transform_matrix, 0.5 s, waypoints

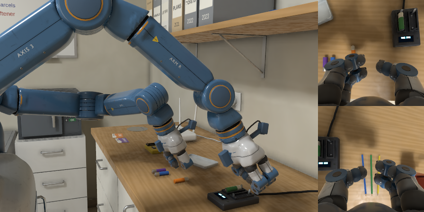R 647 -269 123, 46 -10 -88, 0 -99 12, 13, tips 0 -19 108, 15 17 109, -16 17 109. L 581 -17 89, 45 5 -89, 5 -100 -3, 17, tips 0 21 108, 15 -19 109, -15 -19 109. Camera 219 -815 387, 34 93 -15, 94 -34 1
right matrix: 0.887 -0.003 0.462 0.647 0.051 -0.993 -0.103 -0.269 0.459 0.115 -0.881 0.123; gripper: 0.013; thumb: 0.000 -0.019 0.108; index: 0.015 0.017 0.109; middle: -0.016 0.017 0.109
left matrix: 0.892 0.048 0.449 0.581 0.028 -0.998 0.051 -0.017 0.451 -0.033 -0.892 0.089; gripper: 0.017; thumb: 0.000 0.021 0.108; index: 0.015 -0.019 0.109; middle: -0.015 -0.019 0.109

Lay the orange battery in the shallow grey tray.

right index: 0.015 0.017 0.110
left matrix: 0.983 0.089 0.161 0.583 0.087 -0.996 0.020 0.031 0.162 -0.006 -0.987 0.070; gripper: 0.007; thumb: 0.000 0.015 0.105; index: 0.015 -0.014 0.107; middle: -0.015 -0.014 0.107
